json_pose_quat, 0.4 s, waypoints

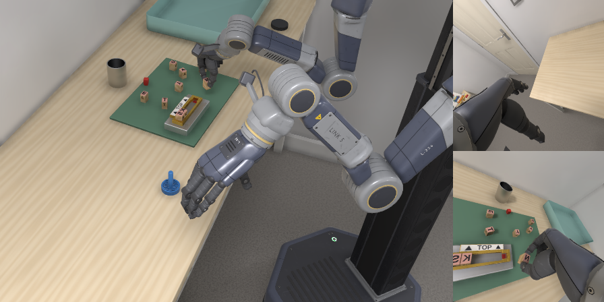R 347 -426 93, -1 0 -100, 11 -99 0, 7, tips 15 30 124, 16 59 126, 7 44 64, -10 41 57, -21 41 52. L 583 120 271, 0 0 -100, -100 0 0, 96, tips 15 12 123, 21 -106 124, 4 -106 125, -13 -107 122, -28 -104 102. Base. Camera 900 698 985, -36 -64 -68, -90 44 7
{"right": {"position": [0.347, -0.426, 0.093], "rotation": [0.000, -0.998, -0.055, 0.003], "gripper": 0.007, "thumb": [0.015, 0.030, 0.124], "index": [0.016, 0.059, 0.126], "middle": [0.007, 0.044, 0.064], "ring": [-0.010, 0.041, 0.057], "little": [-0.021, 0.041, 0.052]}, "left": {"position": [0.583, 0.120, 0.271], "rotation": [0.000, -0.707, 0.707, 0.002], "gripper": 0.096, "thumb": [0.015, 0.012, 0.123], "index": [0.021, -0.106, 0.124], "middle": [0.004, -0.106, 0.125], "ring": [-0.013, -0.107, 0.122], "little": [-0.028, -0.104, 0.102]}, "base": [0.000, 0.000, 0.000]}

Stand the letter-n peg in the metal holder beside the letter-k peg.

{"right": {"position": [0.418, -0.386, 0.091], "rotation": [-0.001, -0.953, -0.303, 0.000], "gripper": 0.000, "thumb": [0.016, 0.045, 0.119], "index": [0.018, 0.045, 0.120], "middle": [0.007, 0.044, 0.063], "ring": [-0.010, 0.043, 0.056], "little": [-0.021, 0.041, 0.051]}, "left": {"rotation": [0.001, -0.707, 0.707, 0.001]}}
